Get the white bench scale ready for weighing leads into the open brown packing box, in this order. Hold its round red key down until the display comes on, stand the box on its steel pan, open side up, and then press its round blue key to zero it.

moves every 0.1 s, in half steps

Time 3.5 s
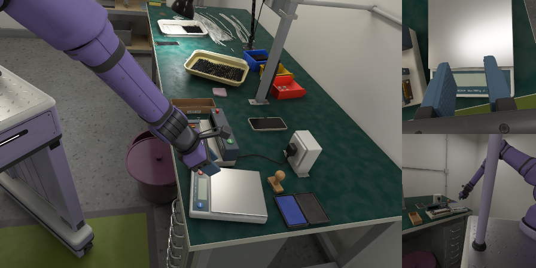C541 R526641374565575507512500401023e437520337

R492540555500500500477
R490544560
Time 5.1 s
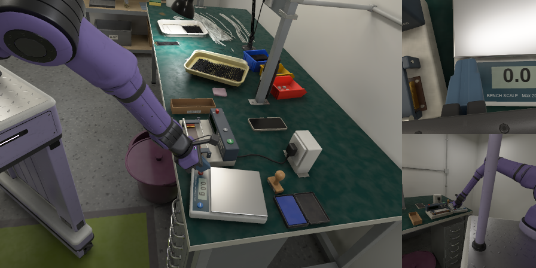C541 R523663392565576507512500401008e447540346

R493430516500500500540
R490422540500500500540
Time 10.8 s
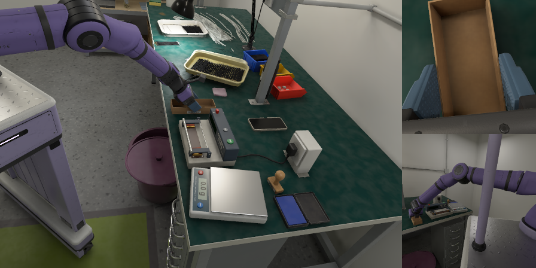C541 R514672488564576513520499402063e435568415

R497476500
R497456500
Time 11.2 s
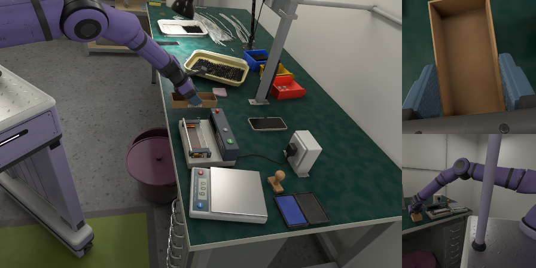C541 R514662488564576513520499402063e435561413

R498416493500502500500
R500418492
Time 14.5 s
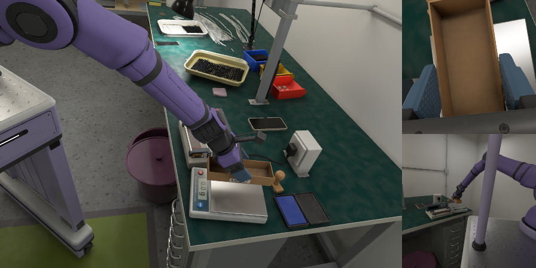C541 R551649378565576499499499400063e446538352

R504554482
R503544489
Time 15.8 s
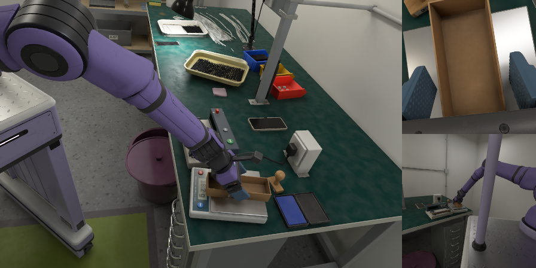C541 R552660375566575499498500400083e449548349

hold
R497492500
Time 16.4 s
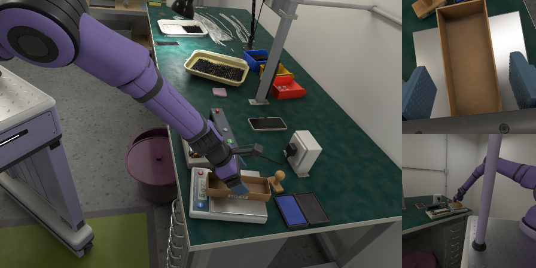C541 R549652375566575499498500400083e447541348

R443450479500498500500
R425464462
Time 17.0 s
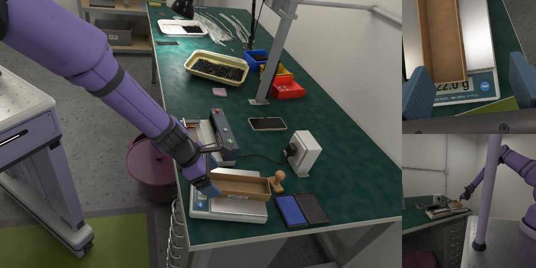C541 R526645363565576500501499400083e438525328

R464496483
R481496491
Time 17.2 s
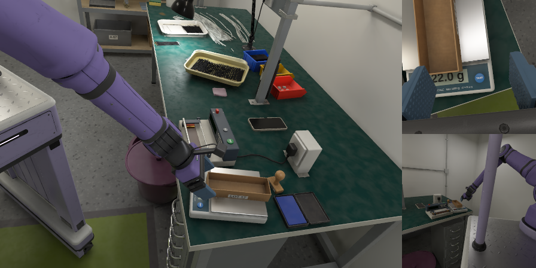C541 R523644362565576501501500400083e436524324

R491498497
hold
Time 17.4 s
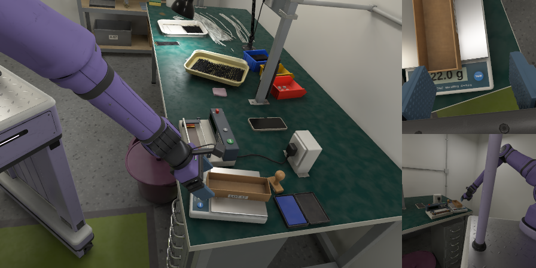C541 R522644361565576501501500400083e436523324

hold
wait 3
R499500501
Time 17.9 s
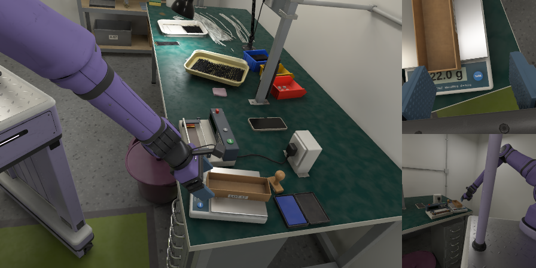C541 R522644361565576501501500400083e436523324

hold
hold
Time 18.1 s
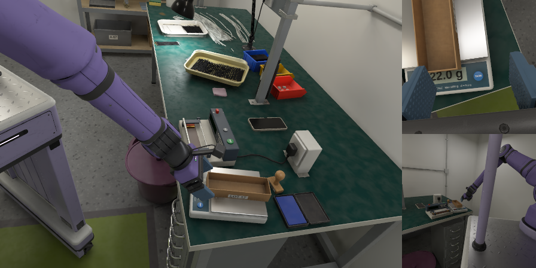C541 R522645361565576501501500400083e436524324

hold
R500508500500500500460
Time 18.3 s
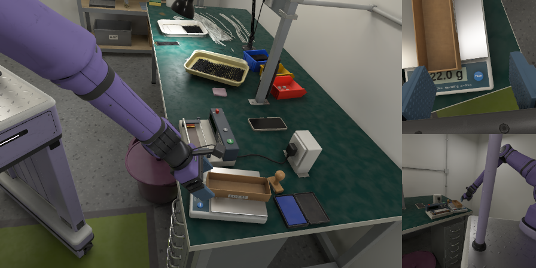C541 R523645362565576501501500400083e436524324

R501522499500500500460
R500540497500500500460
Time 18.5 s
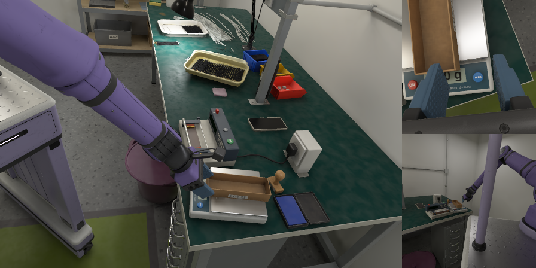C541 R523648361565576501501500400043e437526323

R500552497499500499460
R501560496499500499465
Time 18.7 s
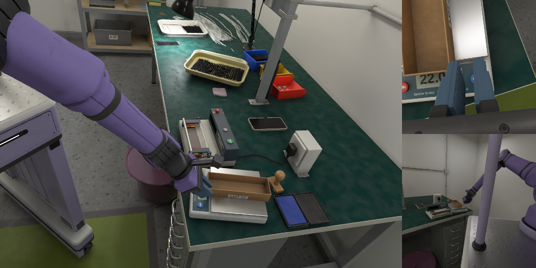C541 R523655361565576500501499400003e439531322

R501558496
R500548497
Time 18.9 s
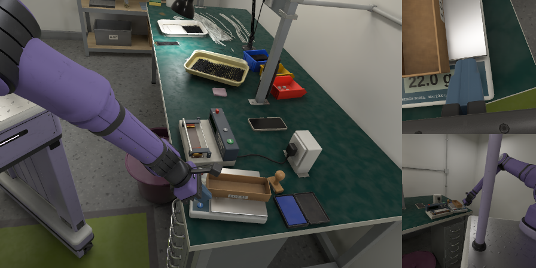C541 R523661360565576500501499400000e441538320

R499534499
R497524500
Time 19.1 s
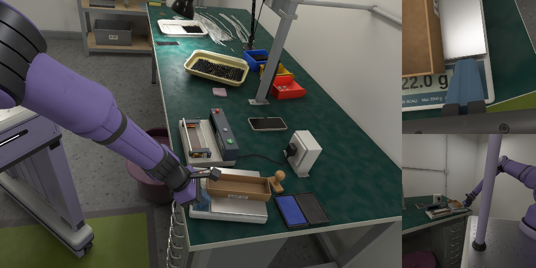C541 R523665360565576500501499400000e442541319

R499516501
hold
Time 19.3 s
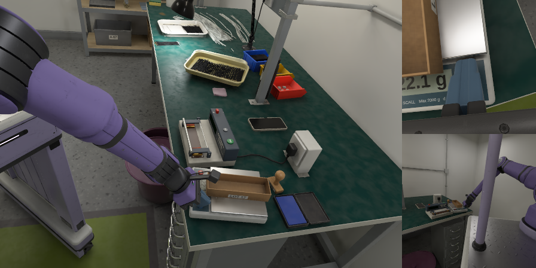C541 R523666360565576500501499400000e443543319

hold
R499494501
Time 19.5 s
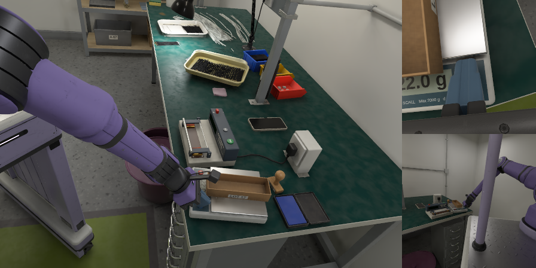C541 R523666360565576500501499400000e443543319

R499482501
R497462503
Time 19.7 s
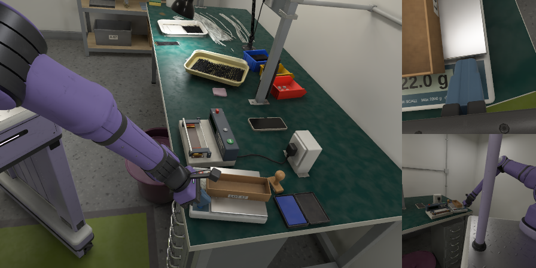C541 R523664360565576500501499400000e442542319

R494440503500500500540
R486424500500500500540e475436501
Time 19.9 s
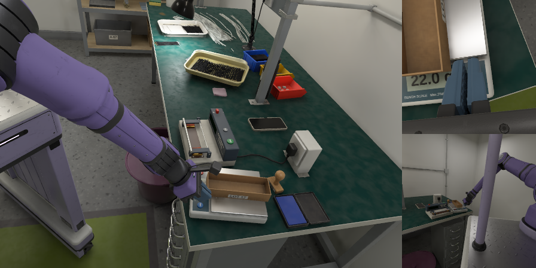C541 R523656361565576500501499400014e441536320

R476414499500500500540
R467414499500500500540
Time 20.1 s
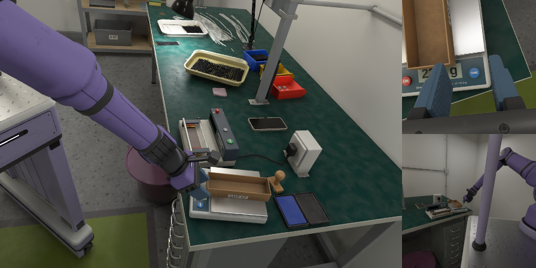C541 R520647360565576500501499400054e437528320

R462416502500500500540
R463426501500500500530
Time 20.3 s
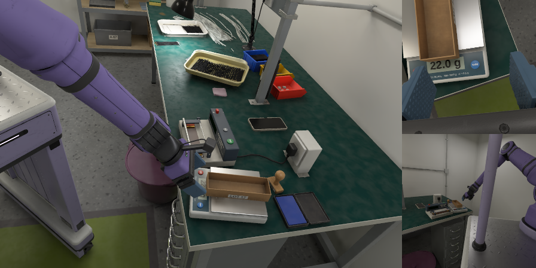C541 R516638360565576500501500400093e432519320

R470442499
R480460501
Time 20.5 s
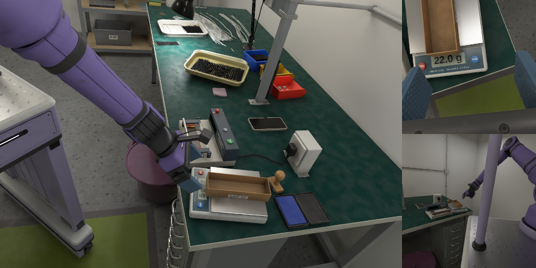C541 R513633360565576500501500400094e429513321

R487474502
R493488502
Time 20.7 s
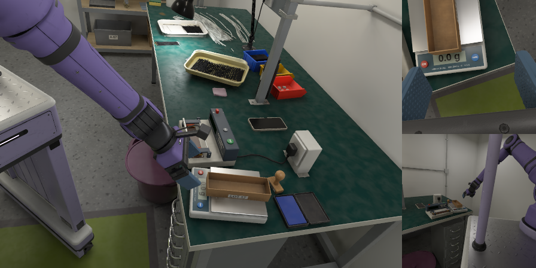C541 R512631360565576500501500400094e427510322

hold
hold
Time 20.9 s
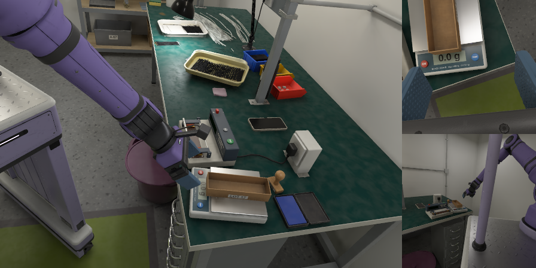C541 R512631360565576500501500400094e427509322

hold
hold
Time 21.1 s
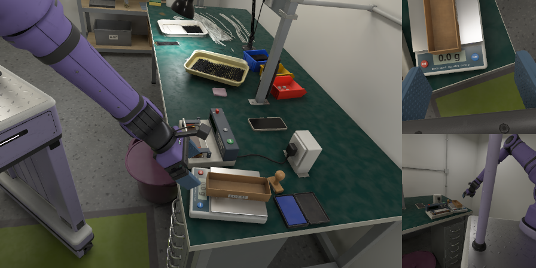C541 R512631360565576500501500400094e427510322

hold
hold
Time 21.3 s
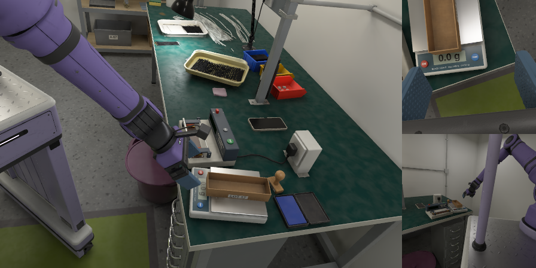C541 R512631360565576500501500400094e427510322

hold
hold
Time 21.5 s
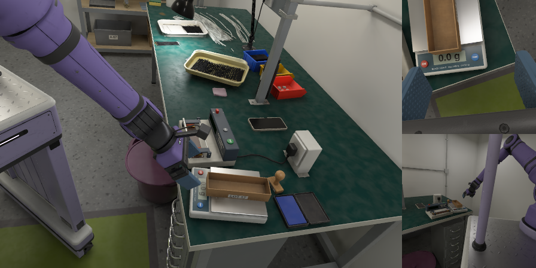C541 R512631360565576500501500400094e427510322

done
